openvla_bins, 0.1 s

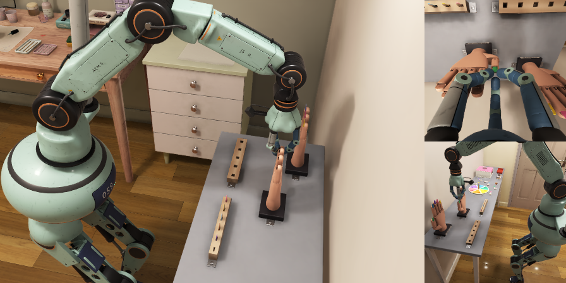R 187 22 1158, 0 76 65, 69 -47 56, 7, tips 0 -11 146, 10 6 146, -10 6 147. Base. Camera 938, 1 -77 -64

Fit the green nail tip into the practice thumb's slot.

128 128 128 128 128 128 0 128 129 128 127 128 128 129 128 128 128 128 128
